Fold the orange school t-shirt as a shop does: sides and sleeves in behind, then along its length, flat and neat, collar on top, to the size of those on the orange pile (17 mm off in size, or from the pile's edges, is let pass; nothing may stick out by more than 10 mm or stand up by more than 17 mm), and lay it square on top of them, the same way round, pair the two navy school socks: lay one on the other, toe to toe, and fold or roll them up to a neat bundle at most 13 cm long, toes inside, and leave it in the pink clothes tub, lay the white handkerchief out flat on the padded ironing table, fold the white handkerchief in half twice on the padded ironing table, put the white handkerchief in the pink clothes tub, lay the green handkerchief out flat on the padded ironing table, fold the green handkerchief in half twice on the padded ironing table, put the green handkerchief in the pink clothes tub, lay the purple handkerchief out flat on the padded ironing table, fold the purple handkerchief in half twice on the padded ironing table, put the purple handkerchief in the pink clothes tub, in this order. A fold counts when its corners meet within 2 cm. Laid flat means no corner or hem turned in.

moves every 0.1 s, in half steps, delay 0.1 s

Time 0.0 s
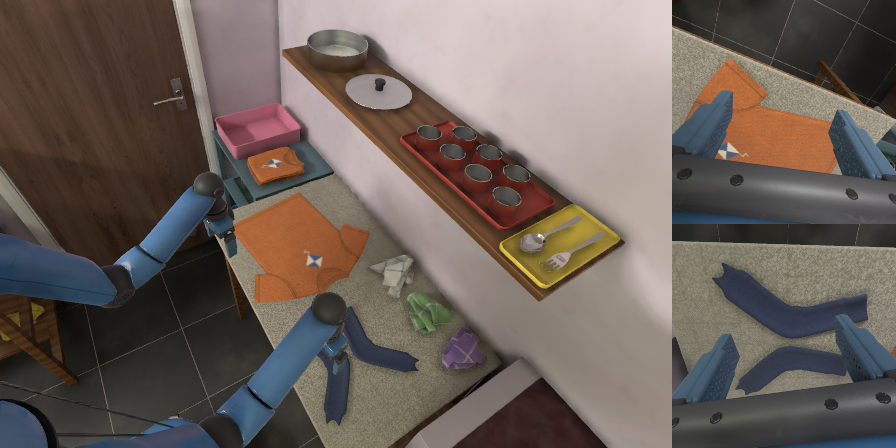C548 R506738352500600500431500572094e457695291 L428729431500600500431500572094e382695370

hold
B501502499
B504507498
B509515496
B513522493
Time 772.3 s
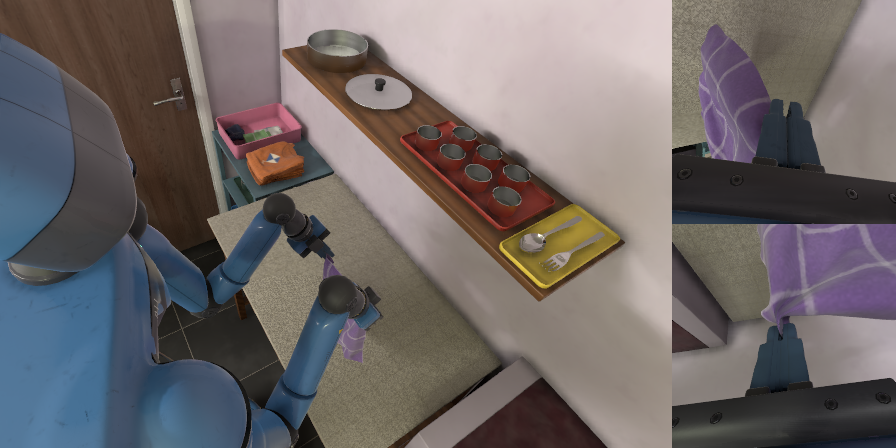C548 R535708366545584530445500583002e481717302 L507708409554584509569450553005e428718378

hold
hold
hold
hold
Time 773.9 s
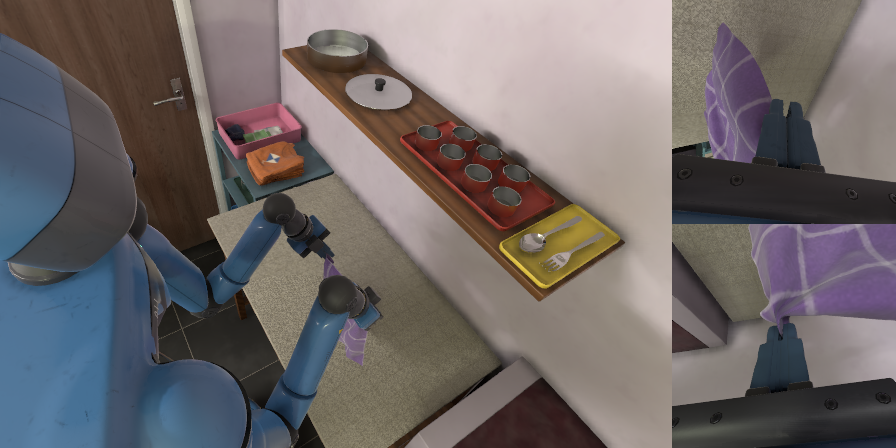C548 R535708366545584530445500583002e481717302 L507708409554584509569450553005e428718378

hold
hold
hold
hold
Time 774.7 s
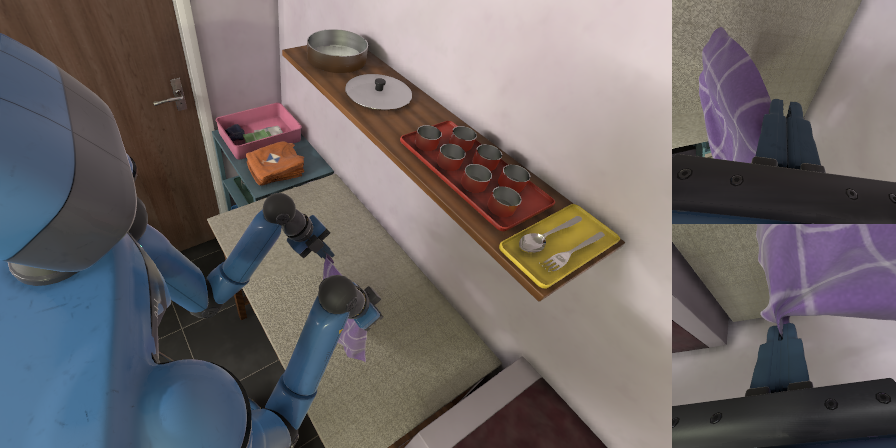C548 R535708366545584530445500583002e481717302 L507708409554584509569450553005e428718378

hold
hold
hold
hold
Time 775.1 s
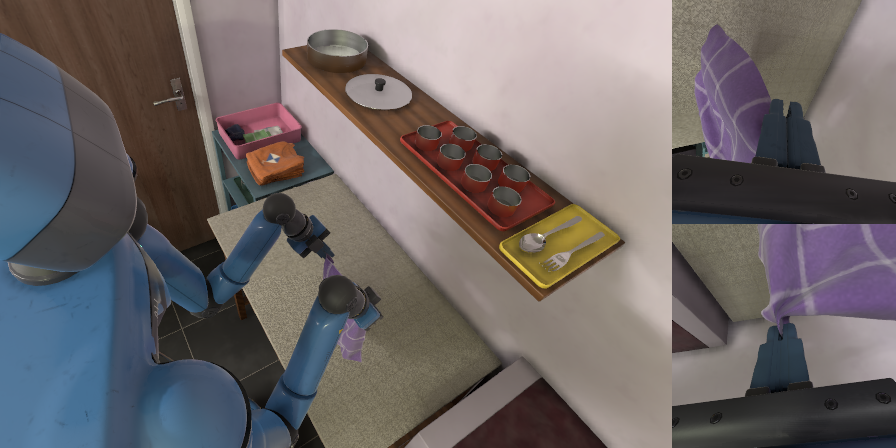C548 R535708366545584530445500583002e481717302 L507708409554584509569450553005e428718378

hold
hold
hold
hold
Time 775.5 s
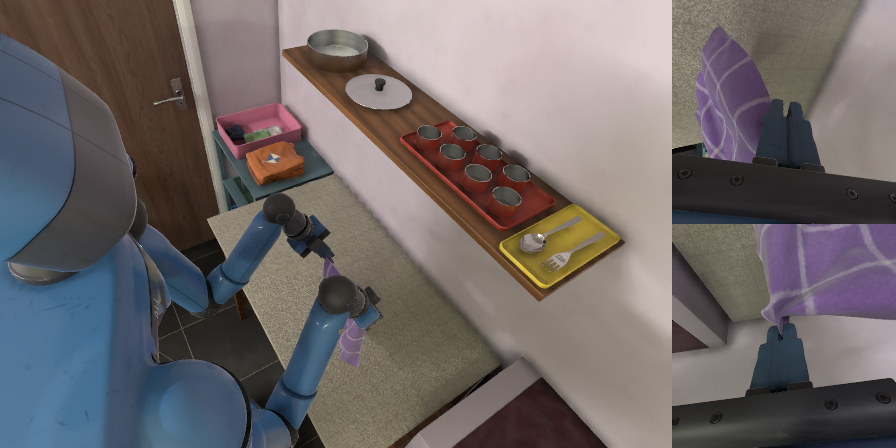C548 R535708366545584530445500583002e481717302 L507708409554584509569450553005e428718378

hold
R497500497 L499500498
R485504488 L487506493506498501500
R468510480 L474510487511496505500
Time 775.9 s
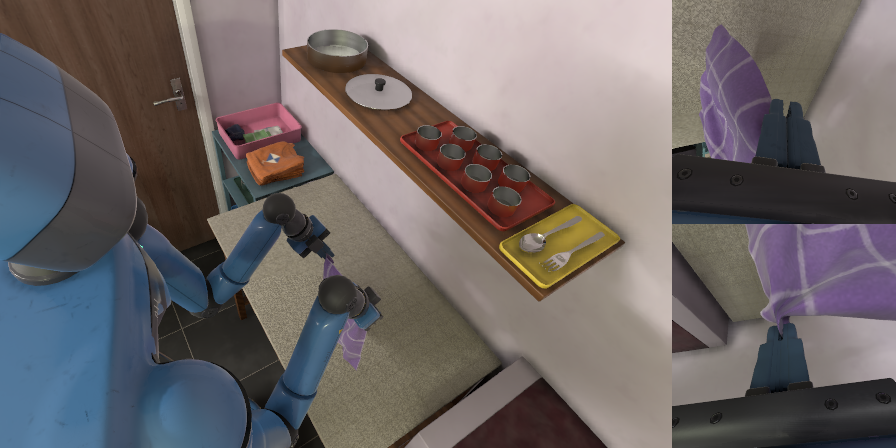C548 R535708366545584530445500583002e480717302 L507708409554584509569450553005e428718378

R461514474 L469512484515496506500
R461512474 L469512482515496506500
R463512474 L469512482515496506500
R463514476 L471514484513496505500
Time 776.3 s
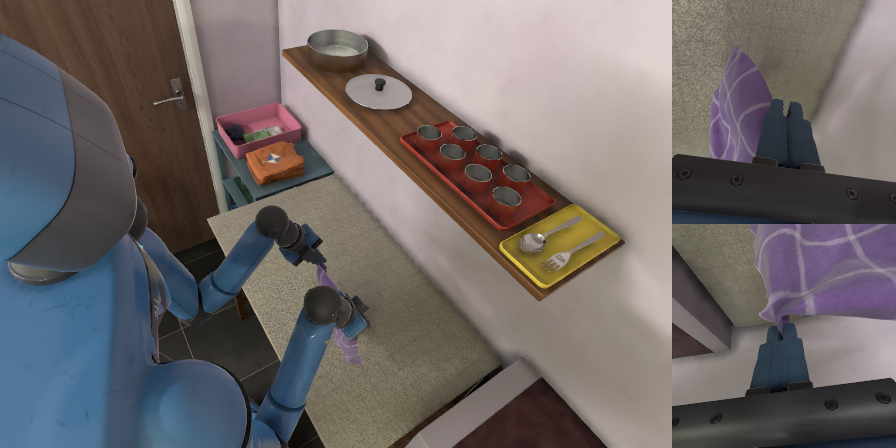C548 R528711361545584530445500584002e475719295 L501711405550584519569448550005e422720373

R463514476 L470514486513496505500
R465514477 L471514484513496505500
R467516477 L469516482
R468518480500500502500 L470518480501500502500
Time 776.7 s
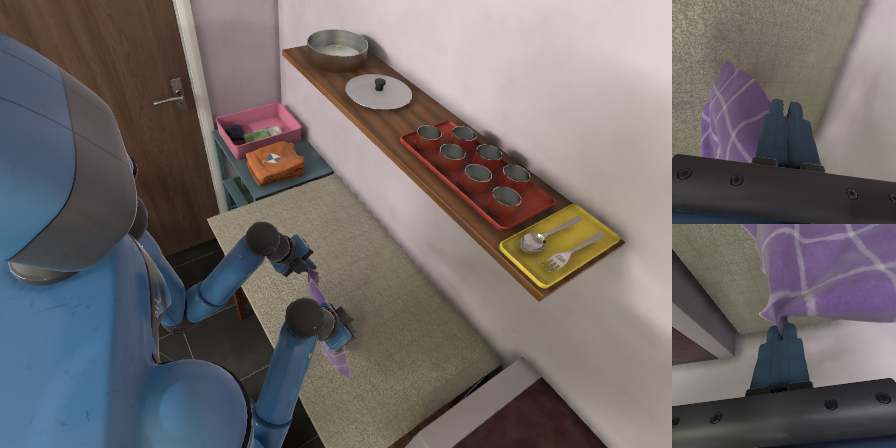C548 R519714355545584530445500584002e470721287 L494714402546584530570446546005e413722368

R470520480497500503500 L470520480499500504500
R472520481 L472518481
R471518482499500504500 L471518482497500503500
R473518483 L475520483
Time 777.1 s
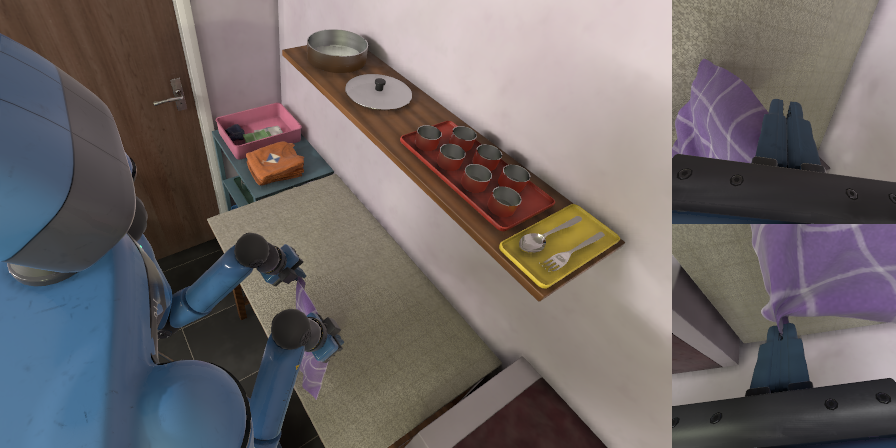C548 R513718351544585529445500584002e466722279 L487718397544585530571447546005e404722366

R493518494 L493518494
R513518507 L511518507
R521518514 L519518513
R523518516 L523518516
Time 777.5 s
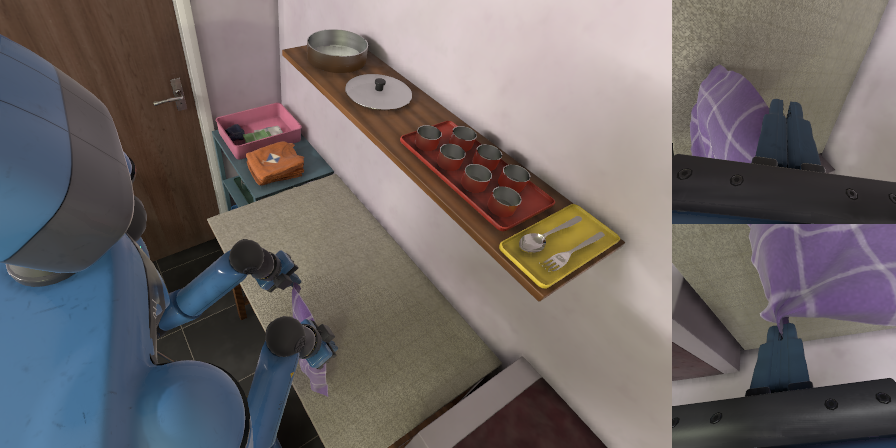C548 R511722349543586529445500583002e465722274 L485722396543585529571448547005e399722364

R528520519498500501500 L528518519
R532518520 L534518521500500502500
R533518523 L535518523
R535520523500500502500 L533518523498500501500
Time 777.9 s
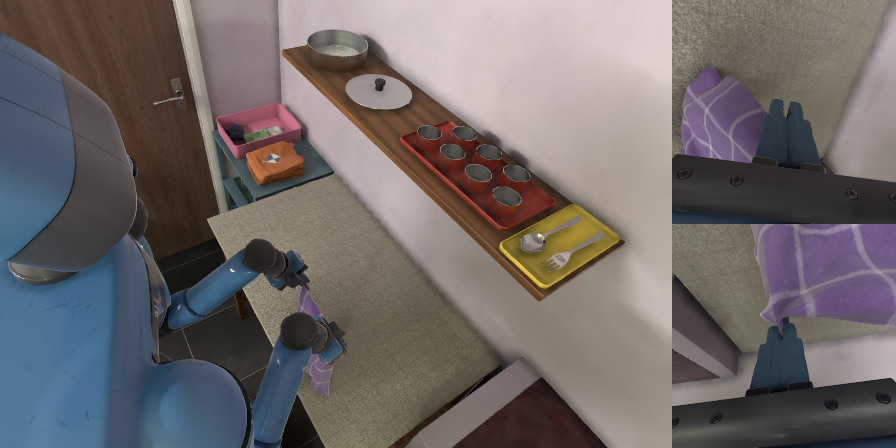C548 R518727354542586527445500584002e466722279 L493727401542586529572449547005e406722366

R532520520 L532520520
R531520518 L530522520500500502500
R528518519500500500500 L528520519
R528520519500500502500 L529518518
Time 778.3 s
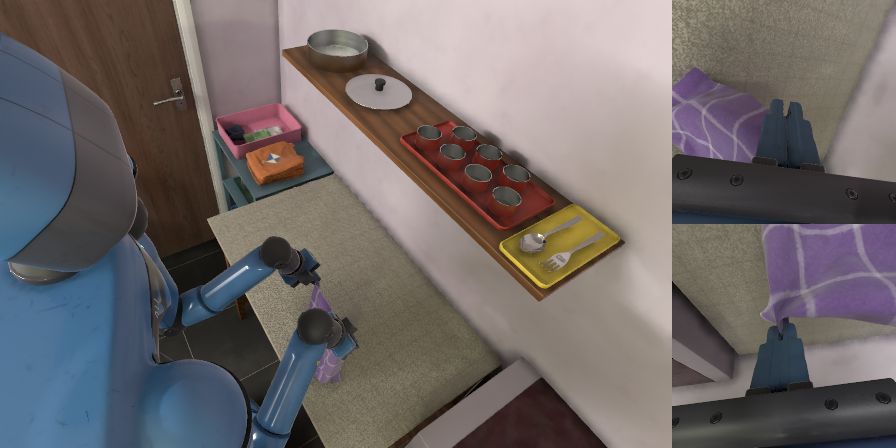C548 R524731359541587527445500583002e468722282 L499731405541587528573450548005e410722367

R528520519 L529520518500500500500
R527518517 L526520519
R516510510 L515510512
R503502503500500500500
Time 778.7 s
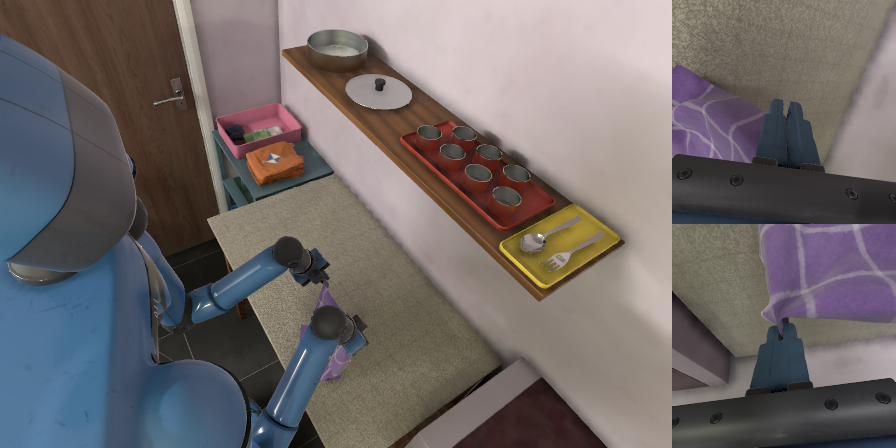C548 R531736363540588527445500583002e471721286 L505736410541587528573451548005e415721369

hold
hold
L499500498
hold
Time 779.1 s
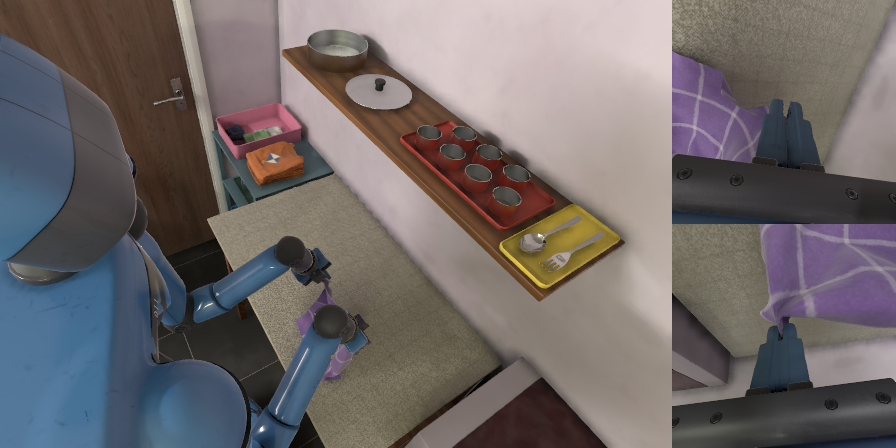C548 R531736363540588527445500583002e471721286 L506736410541587528573451548005e415721369

hold
hold
R500500500 L498500500500500502500
hold
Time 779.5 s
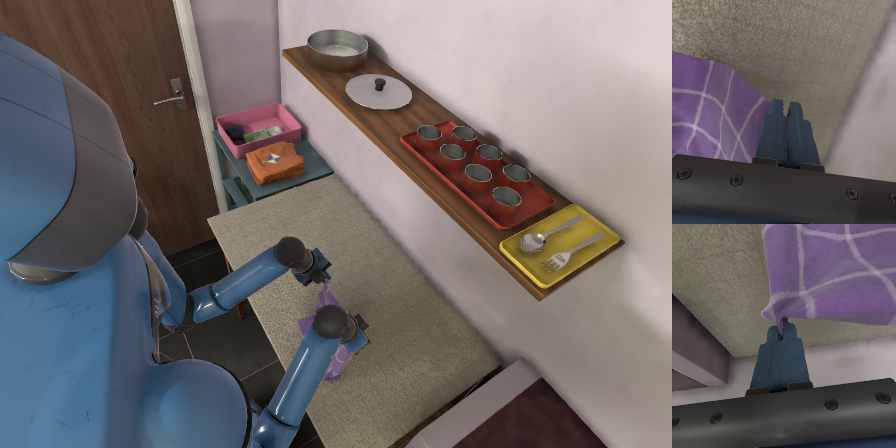C548 R531736363540588527445500583002e471721286 L506736410541587528573451548005e415721369

hold
hold
hold
hold
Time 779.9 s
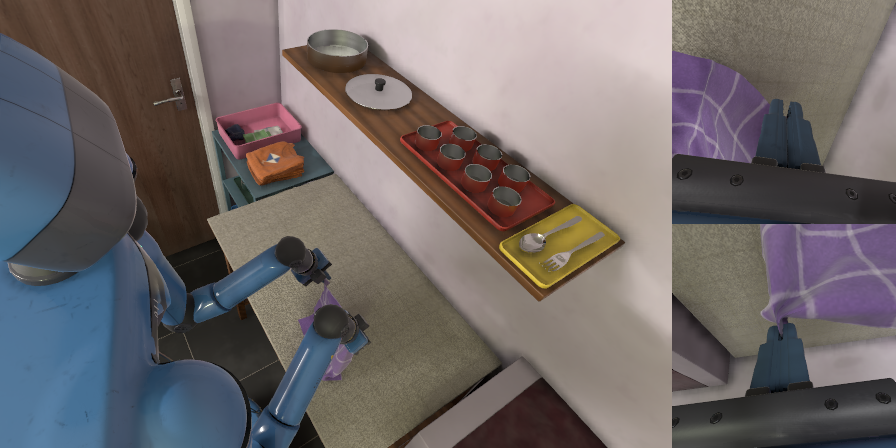C548 R531736363540588527445500583002e471721286 L506736410540587528573451548005e415721369

hold
hold
hold
hold
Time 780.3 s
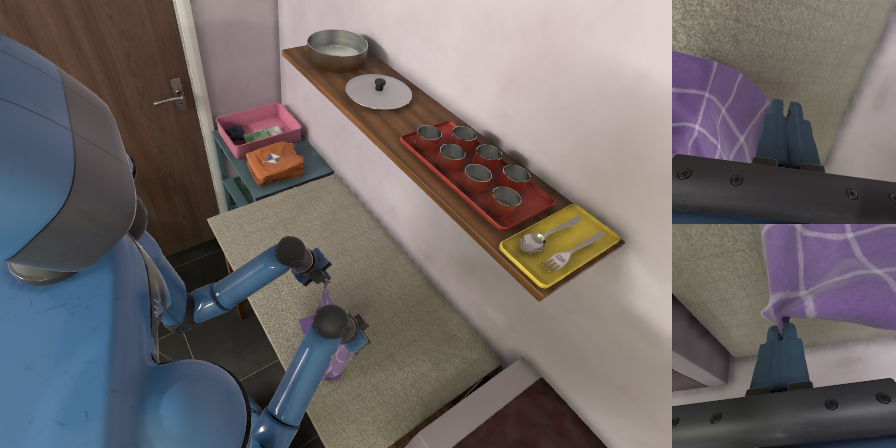C548 R531736363540588527445500583002e471721286 L506736410540587528573451548005e415721369

hold
hold
hold
hold
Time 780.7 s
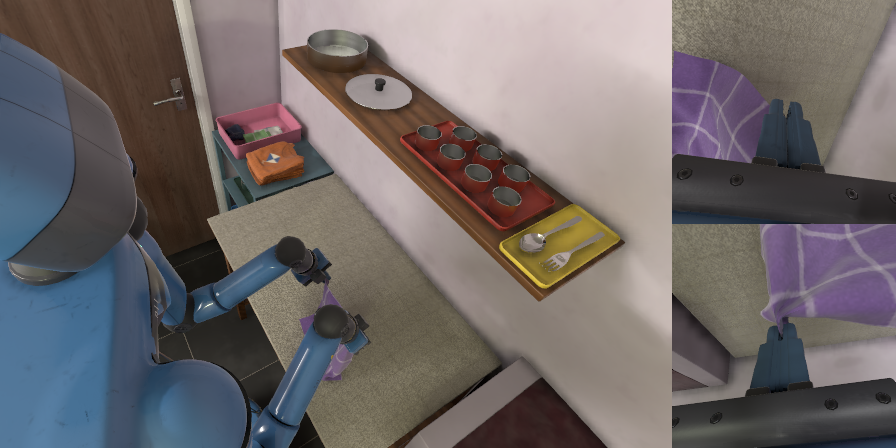C548 R531736363540588527445500583002e471721286 L506736410540587528573451548005e415721369

hold
hold
hold
hold
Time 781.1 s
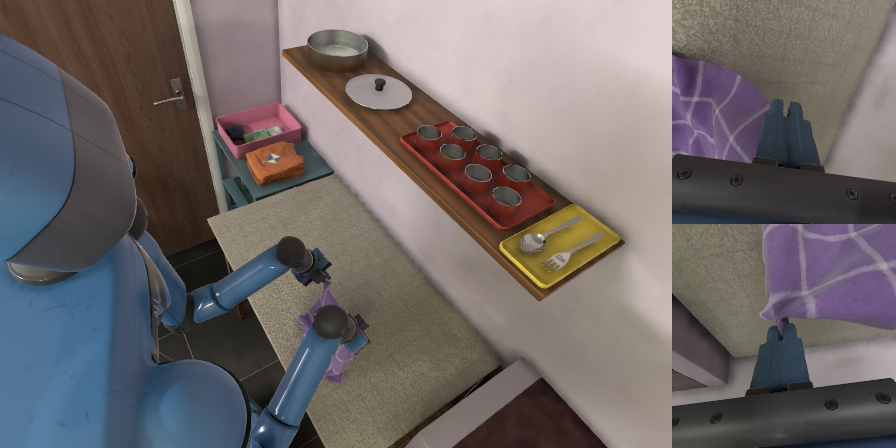C548 R531736363540588527445500583002e471721286 L506736410540587528573451548005e415721369

hold
hold
hold
hold
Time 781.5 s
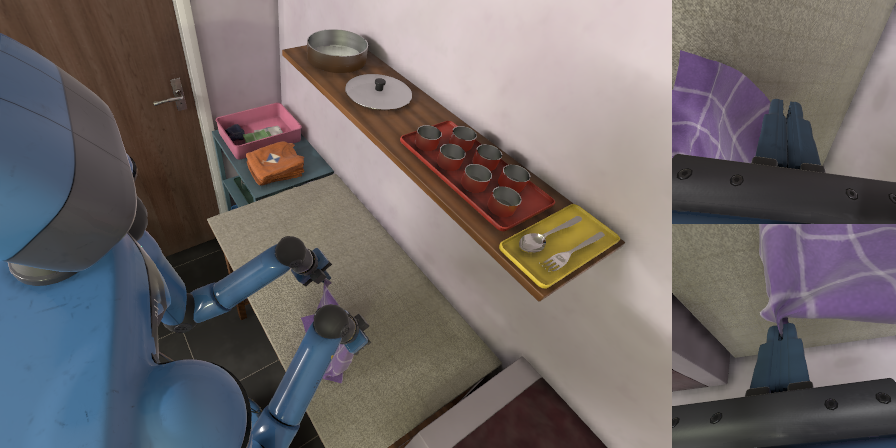C548 R531736363540588527445500583002e471721286 L506736410540587528573451548005e415721369

hold
hold
hold
hold
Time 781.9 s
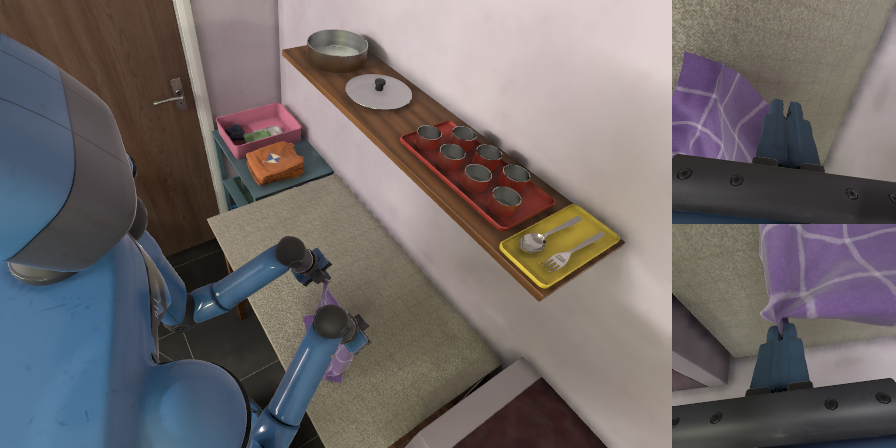C548 R531736363540588527445500583002e471721286 L506736410540587528573451548005e415721369

hold
hold
hold
hold
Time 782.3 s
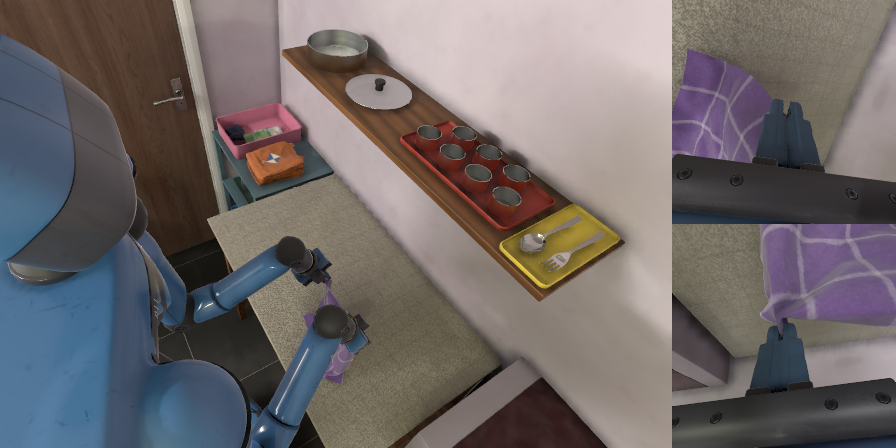C548 R531736363540588527445500583002e471721286 L506736410540587528573451548005e415721369

hold
hold
hold
hold
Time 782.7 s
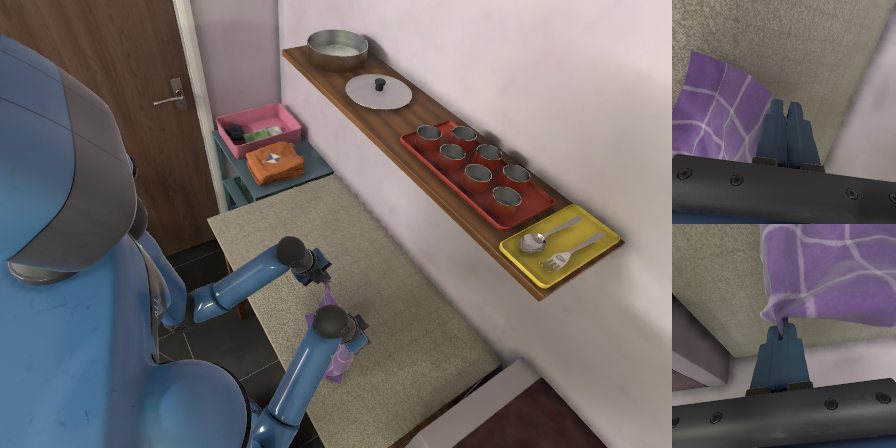C548 R531736363540588527445500583002e471721286 L506736410541587528572450548005e415721369

hold
hold
hold
hold
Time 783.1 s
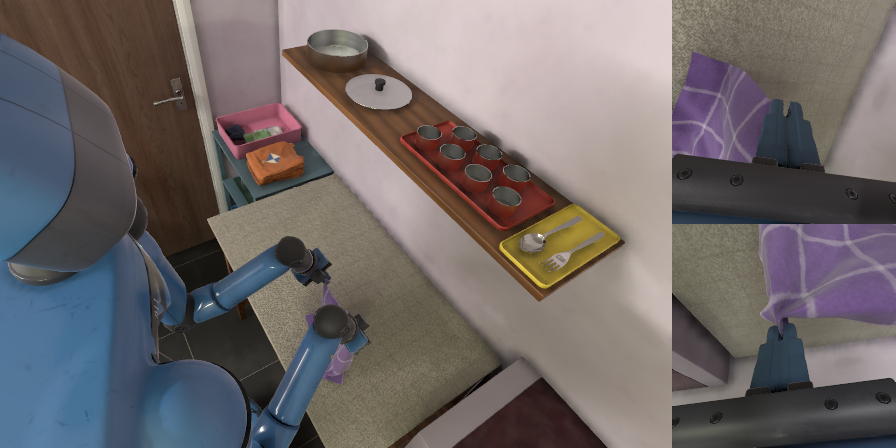C548 R531736363540588527445500583002e471721286 L506736410540587528573451548005e415721369

hold
hold
hold
hold
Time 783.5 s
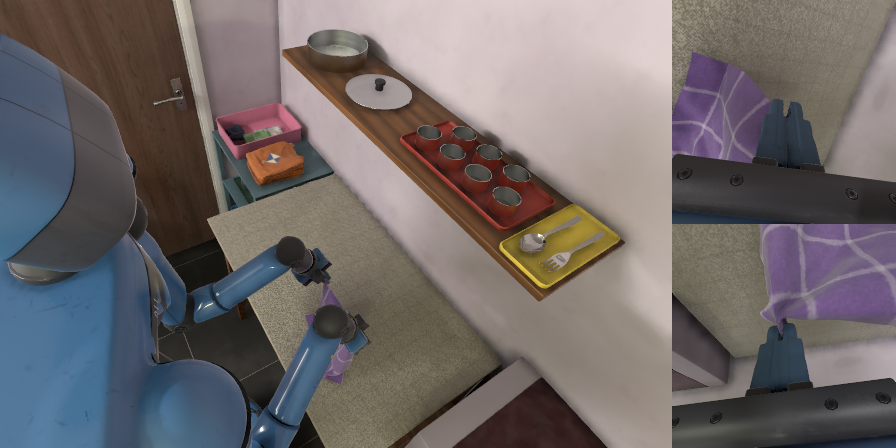C548 R531736363540588527445500583002e471721286 L506736410540587528573451548005e415721369

hold
hold
hold
hold
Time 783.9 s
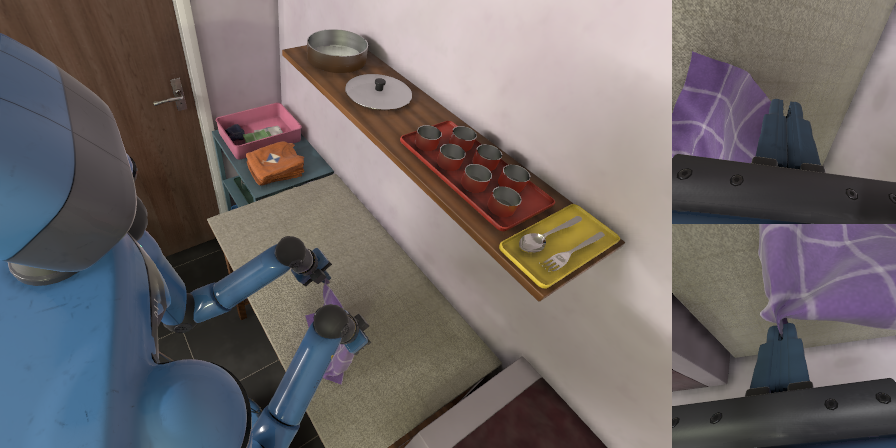C548 R531736363540588527445500583002e471721286 L506736410540587528573451548005e415721369

hold
hold
hold
hold
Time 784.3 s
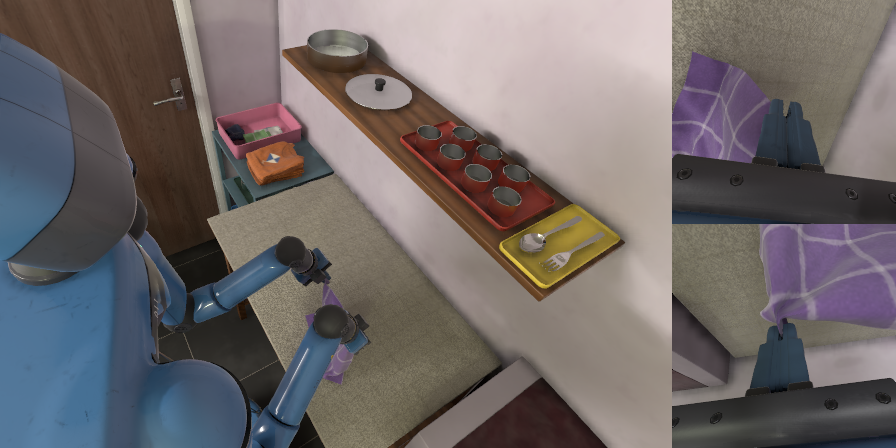C548 R531736363540588527445500583002e471721286 L506736410540587528573451548005e415721369

hold
hold
hold
hold
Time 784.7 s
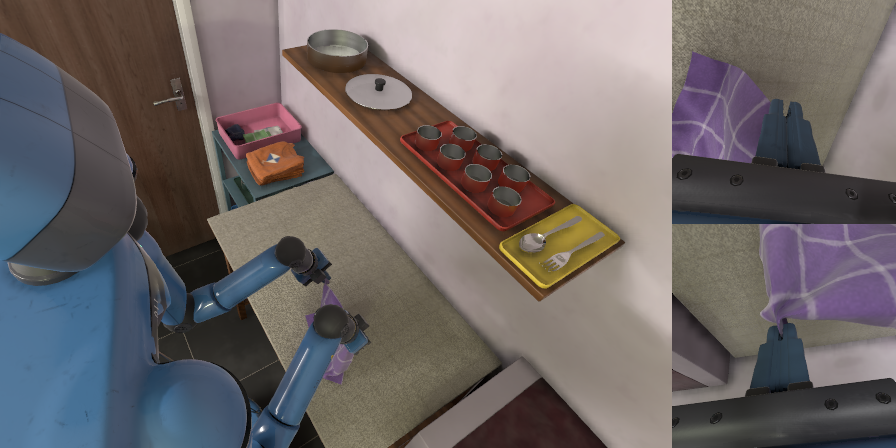C548 R531736363540588527445500583002e471721286 L506736410540587528573451548005e415721369

hold
hold
hold
hold
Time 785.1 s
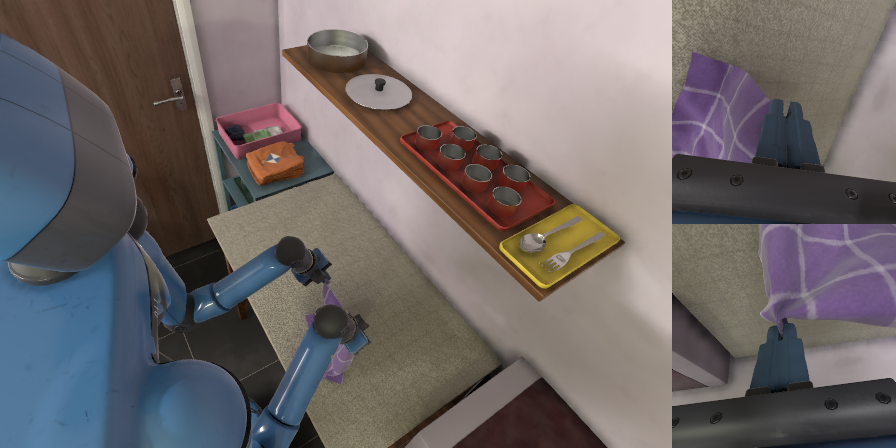C548 R531736363540588527445500583002e471721286 L506736410540587528573451548005e415721369

hold
hold
hold
hold
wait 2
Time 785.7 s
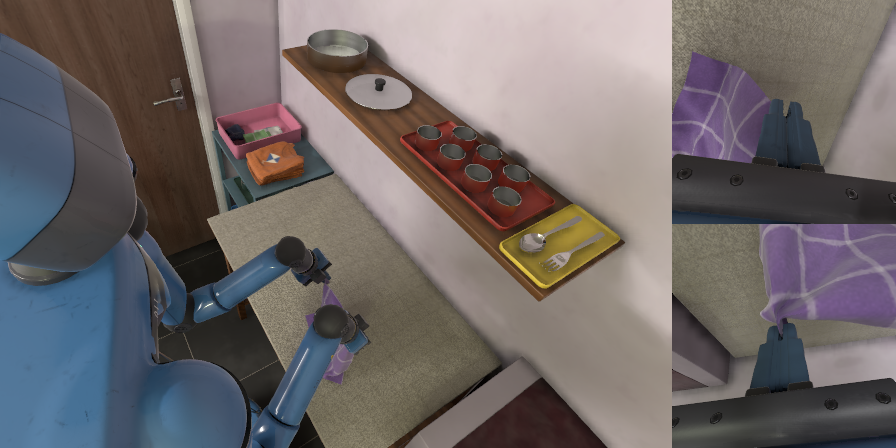C548 R531736363540588527445500583002e471721286 L506736410540587528573451548005e415721369

hold
hold
hold
hold
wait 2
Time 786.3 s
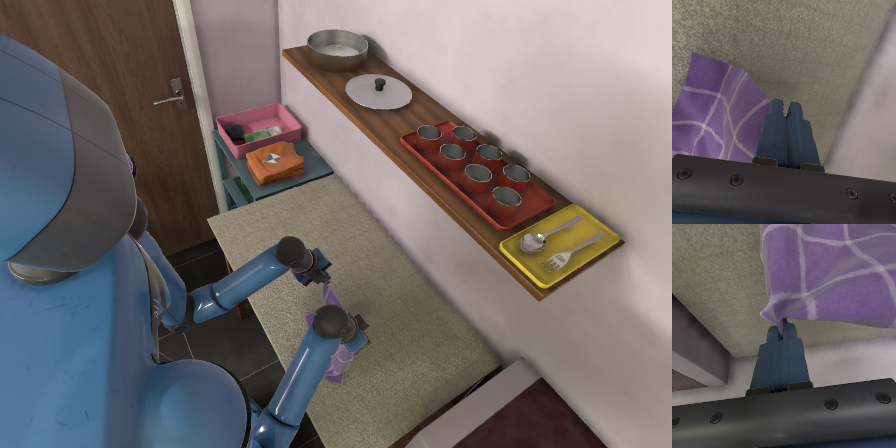C548 R531736363540588527445500583002e471721286 L506736410540587528573451548005e415721369

hold
hold
hold
hold
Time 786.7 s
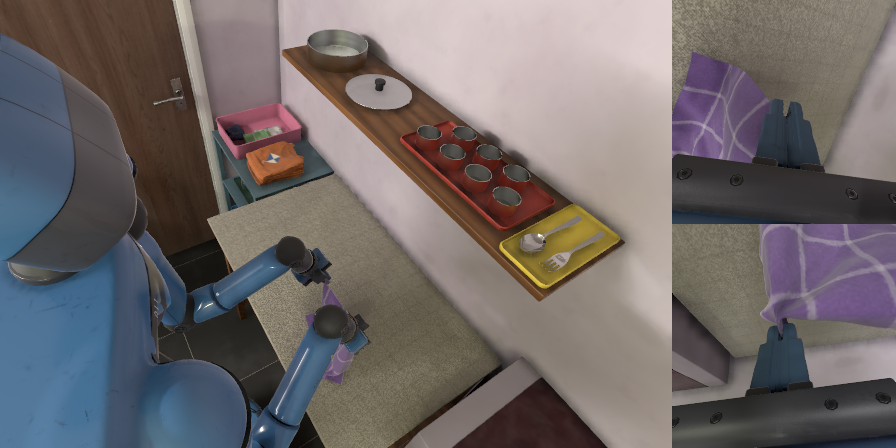C548 R531736363540588527445500583002e471721286 L506736410540587528573451548005e415721369

hold
hold
hold
R501504511 L501504511
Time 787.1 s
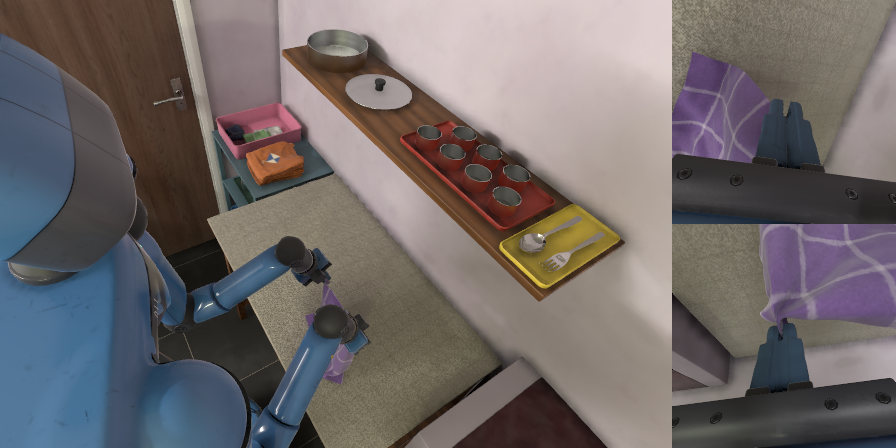C548 R531736363540588527445500583002e471721286 L506736410540587528573451548005e415721369

R505508522 L501508519
R506510526 L502510523
R506510526 L502510525
R506510526 L502510525
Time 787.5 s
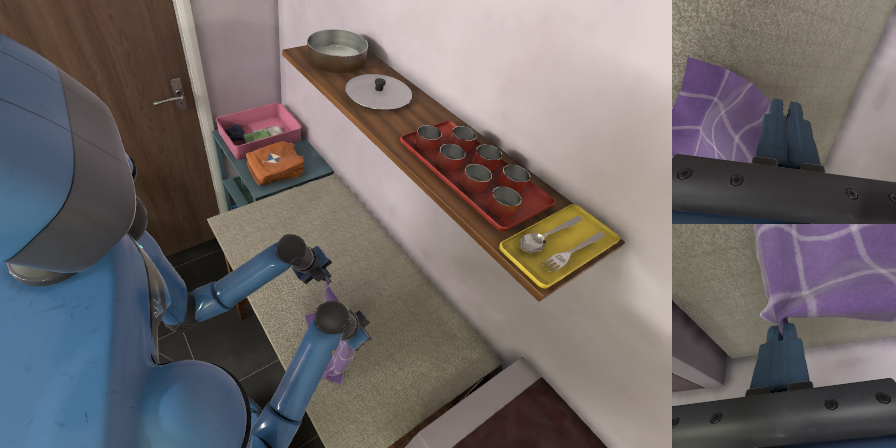C548 R532738367540588526445500583002e472721289 L506738413540587528573451548005e416721370

R504510526 L500510523
R507512522 L505512522
R511514521500500502500 L511514521498500501500
R513516522 L514516520
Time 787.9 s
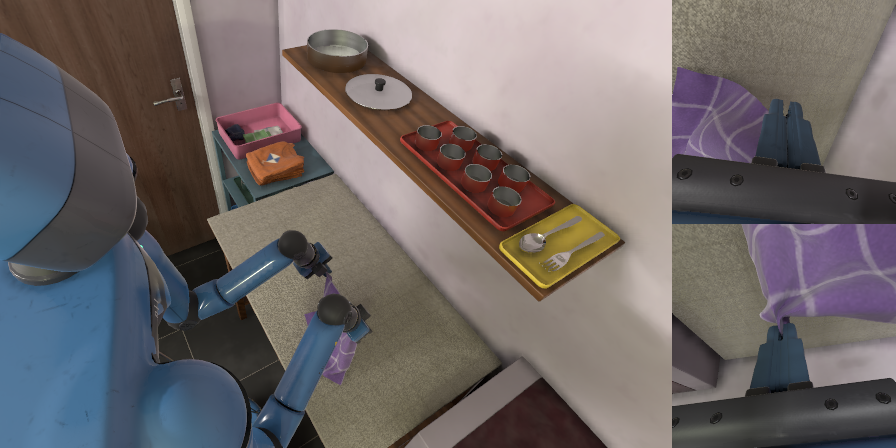C548 R533741373540588526445500583002e474720293 L507741419541587528573451548005e417721371

R513516522498500501500 L513516522500500502500
R513516522 L513516522500500502500
R511514521500500502500 L511516521
R512516519 L509516521500500502500
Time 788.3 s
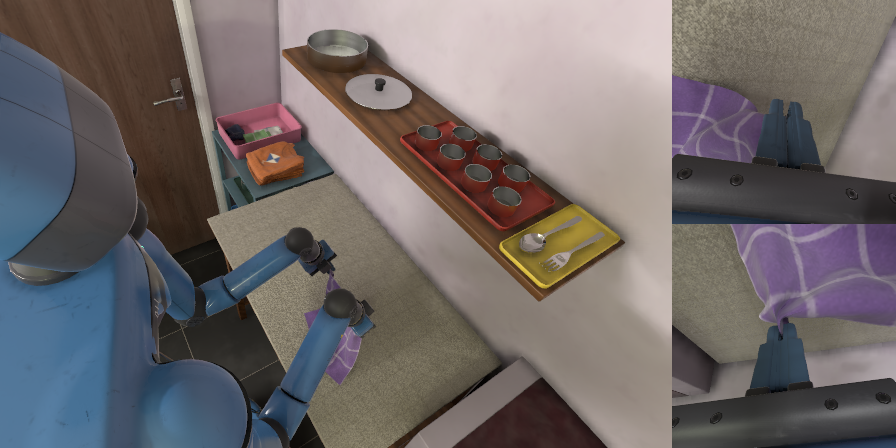C548 R536744378539588525445501583002e477719297 L510744424539588526574453549005e420720374

R512514519500500502500 L510514519500500502500
R505508512 L507508512500500502500
hold
hold
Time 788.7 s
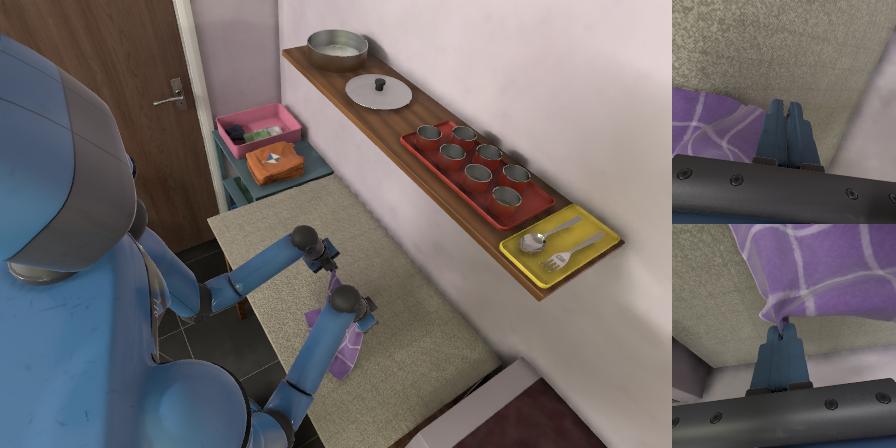C548 R538747382538589525445500583002e479718300 L512748428538589526574454549005e423720376

hold
hold
R500500500
hold
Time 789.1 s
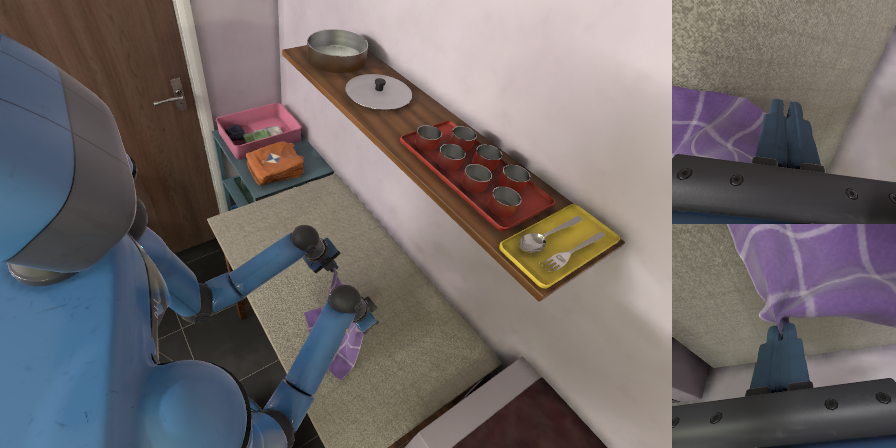C548 R538747382538589525445500583002e479718300 L512747427538589526574454549005e423720376

L498500500
hold
hold
hold
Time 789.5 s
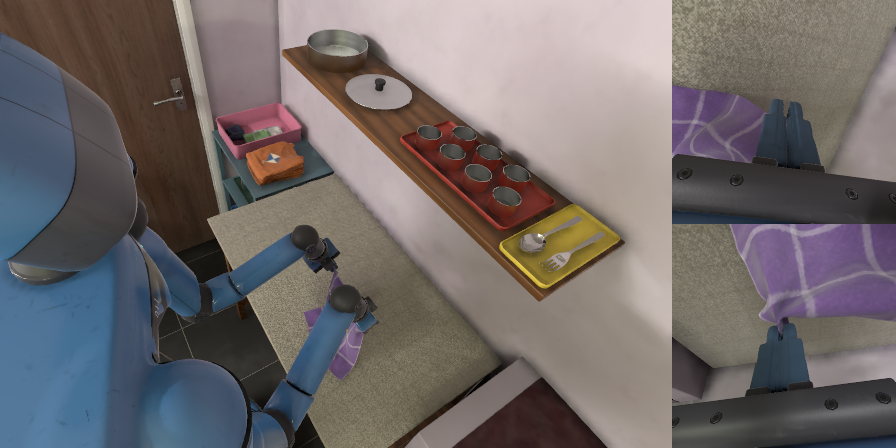C548 R539747382538589525445500583002e479718300 L512747428538589526574454549005e423720376

hold
hold
hold
hold
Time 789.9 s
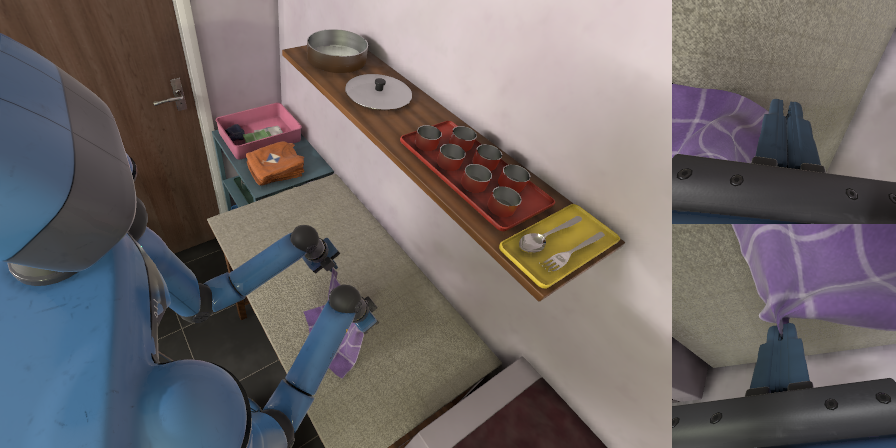C548 R538747382538589525445500583002e479718300 L512747427537589526574454549005e423720376

hold
hold
hold
hold
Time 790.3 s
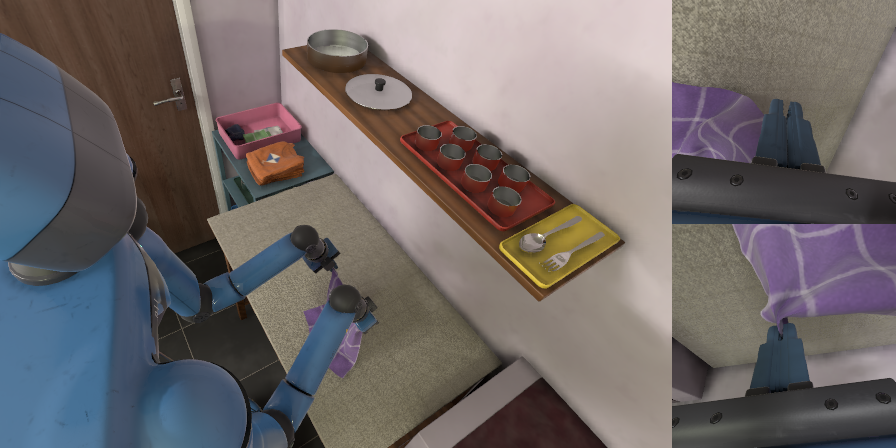C548 R538747382538589525445500583002e479718300 L512747427538589526574454549005e423720376

L500498500
hold
hold
hold
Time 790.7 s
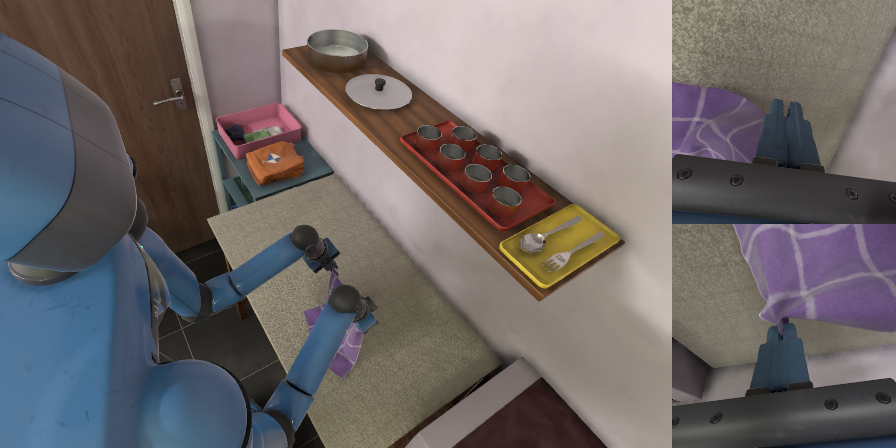C548 R538747382538589525445500583002e479718300 L512747427538589526574454549005e423720376

hold
hold
hold
hold
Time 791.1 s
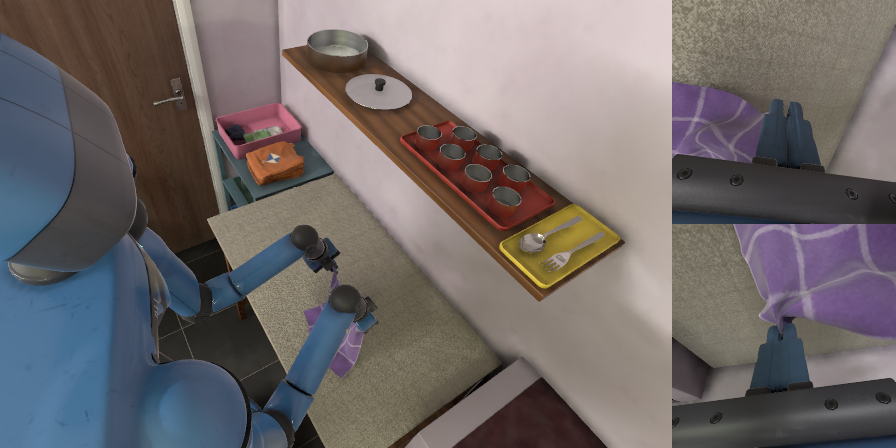C548 R538747382538589525445500583002e479718300 L512747427538589526574454549005e423720376

hold
hold
hold
hold
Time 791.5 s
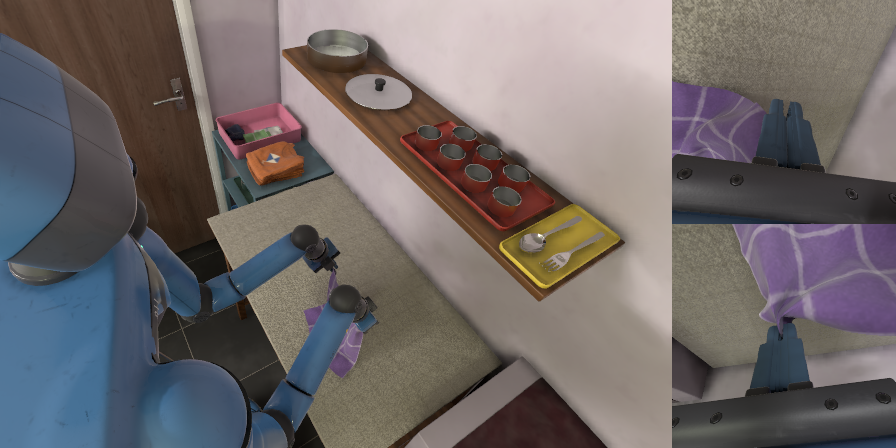C548 R538747382538589525445500583002e479718300 L512747428537589526574454549005e423720376

hold
hold
hold
hold
